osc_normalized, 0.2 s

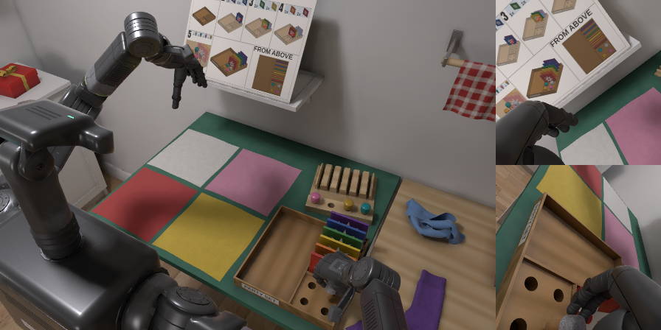R 381 -369 82, 22 -6 -97, 31 95 1, 23, tips 15 26 124, 24 65 125, 7 63 125, -10 43 56, -22 42 51. L 513 116 423, 0 0 -100, -100 0 0, 96, tips 15 12 123, 21 -106 124, 4 -106 125, -13 -107 122, -28 -104 102. Base. Camera -153 -475 956, 63 40 -67, 51 -86 -3

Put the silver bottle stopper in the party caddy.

[0.010, -0.004, 0.000, 0.013, -0.057, 0.189, 0.82, 0.000, 0.000, 0.000, 0.000, 0.000, 0.000, 0.000, 0.000, 0.000, 0.000, 0.000, 0.000, 0.000, 0.000, 0.000, 0.000, 0.000, 0.000, 0.000, 0.000, 0.000, -1.00, 0.000, 0.000, 0.000, 0.000, 0.000, 0.000, 0.000, 0.000, 0.000, 0.000, 0.000, 0.000, 0.000, 0.000, 0.000, 0.000, 0.000, 0.000]
